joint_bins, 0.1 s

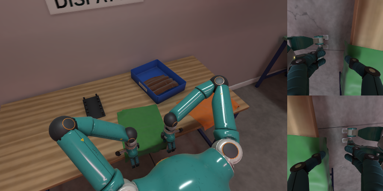R joints 131 58 -100 138 101 -65 -78, 301 -92 25, -6 0 -100, -100 1 6, 48, tips 0 -33 145, 12 32 147, -12 32 147. L joints 149 60 -123 142 -76 50 94, 297 127 27, -6 0 -100, 100 0 -6, 48, tips 0 33 145, 12 -32 147, -12 -32 147. Torso joints 409. Base. Camera -111 237 977, 64 -27 -72, -38 -93 1

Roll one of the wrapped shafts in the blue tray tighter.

128 128 128 129 128 128 130 98 128 128 128 128 128 128 128 128 128 128 128 128 128 129 128 127 99 128 128 128 128 128 128 128 128 128 128 128 128 128
